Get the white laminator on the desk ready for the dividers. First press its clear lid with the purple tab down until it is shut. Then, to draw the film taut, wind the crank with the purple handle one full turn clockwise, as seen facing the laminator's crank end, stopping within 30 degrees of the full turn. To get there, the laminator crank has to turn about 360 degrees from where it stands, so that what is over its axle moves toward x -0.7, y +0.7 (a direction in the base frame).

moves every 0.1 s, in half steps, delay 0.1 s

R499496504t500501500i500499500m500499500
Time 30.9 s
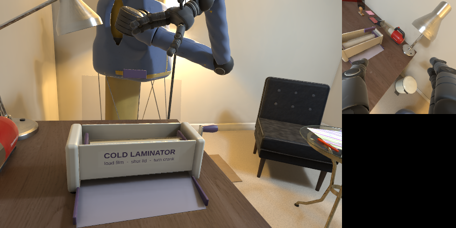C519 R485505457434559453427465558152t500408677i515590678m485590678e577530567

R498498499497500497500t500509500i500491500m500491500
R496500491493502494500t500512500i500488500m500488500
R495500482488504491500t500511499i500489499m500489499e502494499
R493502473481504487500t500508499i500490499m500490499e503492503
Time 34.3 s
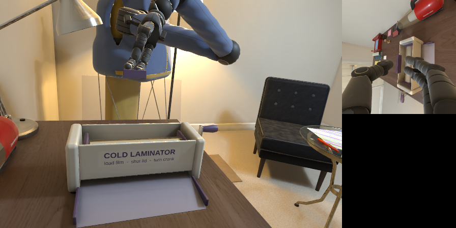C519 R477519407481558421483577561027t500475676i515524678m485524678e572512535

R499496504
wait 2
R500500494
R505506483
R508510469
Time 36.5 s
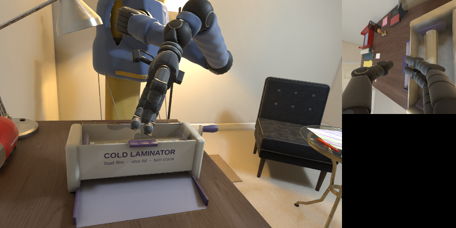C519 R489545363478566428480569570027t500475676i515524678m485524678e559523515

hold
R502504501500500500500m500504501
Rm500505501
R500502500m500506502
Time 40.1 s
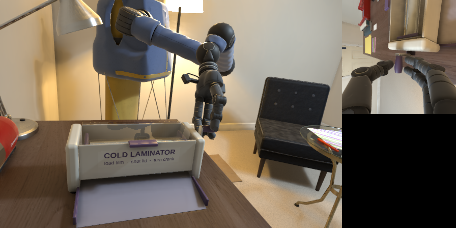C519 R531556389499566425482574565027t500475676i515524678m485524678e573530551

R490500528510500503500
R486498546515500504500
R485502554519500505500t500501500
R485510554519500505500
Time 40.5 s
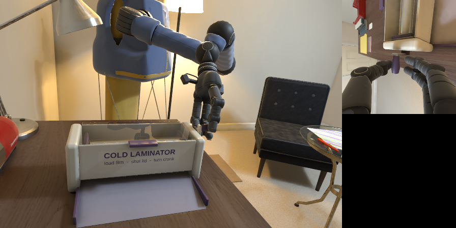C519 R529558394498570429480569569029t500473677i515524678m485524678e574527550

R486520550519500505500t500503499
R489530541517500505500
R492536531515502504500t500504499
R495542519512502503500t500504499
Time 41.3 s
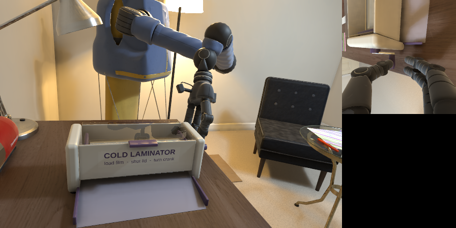C519 R526572406494583445477553582028t500473677i515524678m485524678e574526549

R510502463t500504499
R513488452496498499500
R515480444490498497500t500500501
R516482442487500494500t500498501
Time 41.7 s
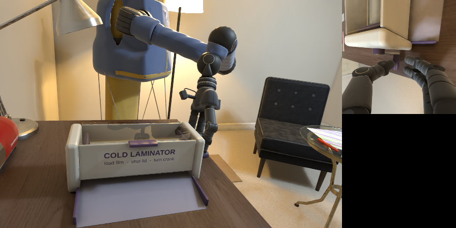C519 R529574397494583445477553582024t500477676i515524678m485524678e572526544

R518490441483500493500
R517498436477500494500t500498500
R517502436473500493500m500493498
R515486444471500492500
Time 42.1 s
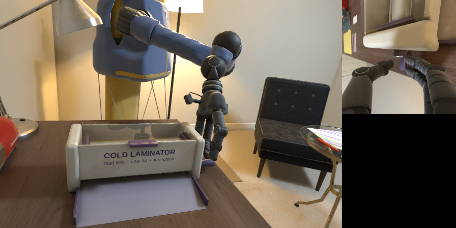C519 R533573383497576435479563575028t500475677i515524678m485528679e570529540

R514462454469498492500m500495499
R509442475471498492500
R502432492477500494500i500496499
R496434514483500495500
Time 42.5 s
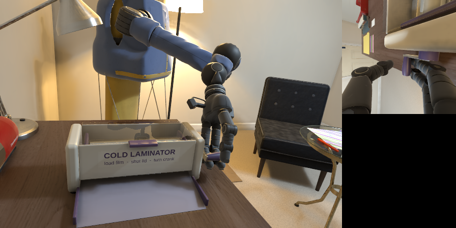C519 R535566372501562422483577561028t500475677i515527679m485522678e568536543

R492444531488500497500i500495499m500499500
R489462541498500499500m500501500
R489478542506500502500i500496499m500502500
R492500531511500505500
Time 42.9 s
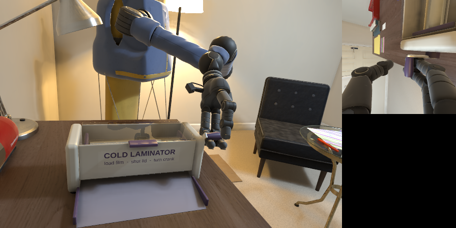C519 R534555377502556417485582555026t500475677i515525678m485521678e571534549

R494516515517500507500
R497526505523502506500
R498524506525502507500i500501500
R493502517521500506500
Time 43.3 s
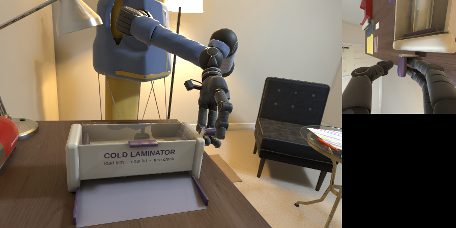C519 R533559381500565424482574564025t500475677i515521677m485523678e572530546

R490480530515500504500i500503501
R489470541510500503500
R489474542506500502500
R493484527504500501500m500501500
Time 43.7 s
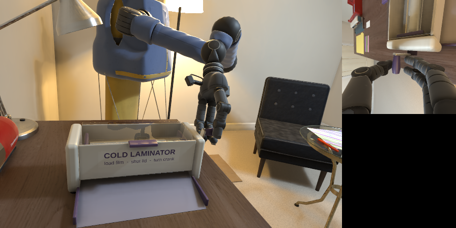C519 R532558387497573432480566572027t500474677i515523678m485523678e573523543

hold
R498496501
Rt500502500
R499494504t500498500i500505500m500504501
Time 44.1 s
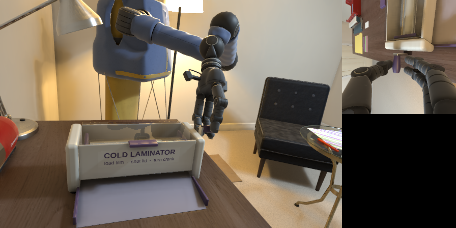C519 R530556390497575433479565573028t500473677i515524678m485524678e573521544

R502484509t500488499i500513500m500513500
R504472516t500476498i500521499m500521500
R509458529496500499500t500480499i500517500
R512448540494500498500t500490500
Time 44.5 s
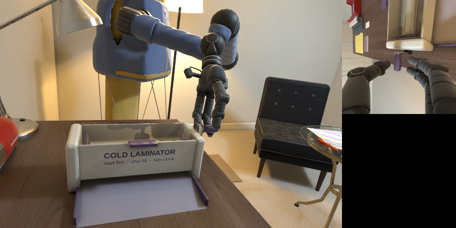C519 R531554391497575433479565573050t500462676i515535678m485535678e574520545

R519440553490500497500t500499501i500504500
R522432558488500497500
R521436553488500497500
R518444542490500497500
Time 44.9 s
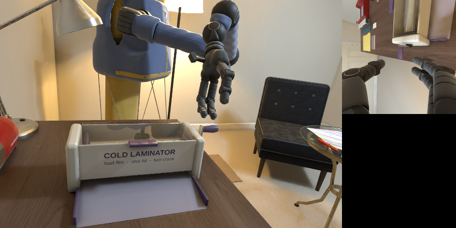C519 R535541402499570428480570569070t500452677i515545678m485545678e578517557

R513460528494500498500e502516523
R509470519496500499500e493534502
R504484509e494532498
R501492504
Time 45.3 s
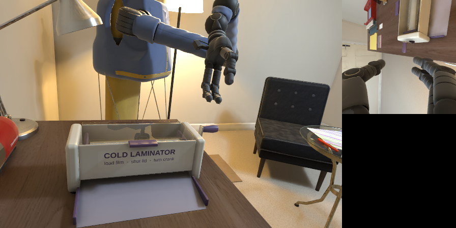C519 R538532408500566425481574565070t500453677i515545678m485545678e579519563

hold
hold
R499496504
hold
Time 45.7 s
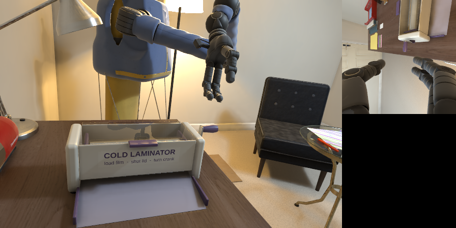C519 R538531409500566425481574565070t500453677i515545678m485545678e579520563

hold
hold
hold
hold
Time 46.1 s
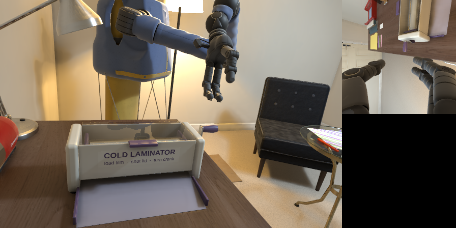C519 R538531409500566425481574565070t500453677i515545678m485545678e579520563

hold
hold
hold
hold
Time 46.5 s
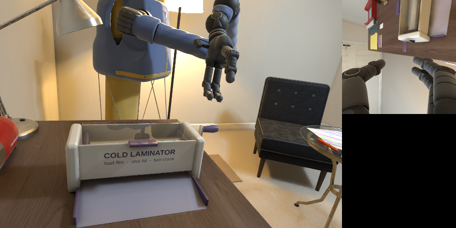C519 R538531409500566425481574565070t500453677i515545678m485545678e579520563

done
